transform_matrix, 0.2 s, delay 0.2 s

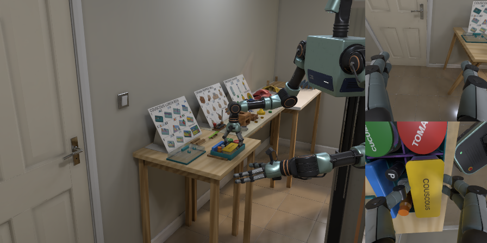R 418 -393 907, 2 6 -100, -78 63 3, 53, tips 0 -35 145, 12 35 146, -12 35 146. L 560 312 1082, 75 -58 -32, -62 -78 -4, 126, tips 0 75 145, 12 -74 147, -12 -74 147. Base. Camera 935 1459 1661, -11 -95 -30, -99 12 -1
right matrix: -0.629 -0.778 0.018 0.418 -0.775 0.628 0.063 -0.393 -0.060 0.026 -0.998 0.907; gripper: 0.053; thumb: 0.000 -0.035 0.145; index: 0.012 0.035 0.146; middle: -0.012 0.035 0.146
left matrix: 0.229 -0.619 0.751 0.560 -0.227 -0.784 -0.578 0.312 0.947 -0.038 -0.320 1.082; gripper: 0.126; thumb: 0.000 0.075 0.145; index: 0.012 -0.074 0.147; middle: -0.012 -0.074 0.147
base: 0.000 0.000 0.000

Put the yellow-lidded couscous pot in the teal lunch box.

right matrix: -0.629 -0.777 0.017 0.418 -0.775 0.628 0.065 -0.393 -0.062 0.027 -0.998 0.906; gripper: 0.058; thumb: 0.000 -0.039 0.145; index: 0.012 0.038 0.146; middle: -0.012 0.038 0.146
left matrix: 0.228 -0.619 0.751 0.560 -0.227 -0.784 -0.578 0.312 0.947 -0.039 -0.319 1.082
